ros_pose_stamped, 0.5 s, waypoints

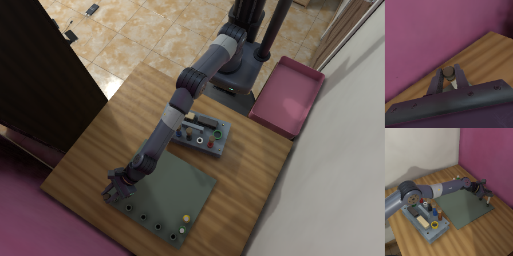R 901 -155 133, 75 -43 -50, -49 -87 0, 26. Base. Camera 824 168 1116, -31 -14 -94, -44 90 1
pose: {position: {x: 0.9006, y: -0.1548, z: 0.1328}, orientation: {x: 0.838, y: -0.220, z: 0.482, w: 0.128}}
gripper: {position: 0.0264}
base: {forward: 0.0000, left: 0.0000, turn_left: 0.000}

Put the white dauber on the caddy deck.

pose: {position: {x: 0.8466, y: -0.1228, z: 0.1776}, orientation: {x: 0.825, y: -0.264, z: 0.476, w: 0.153}}
gripper: {position: 0.0205}
base: {forward: -0.0001, left: -0.0001, turn_left: 0.000}
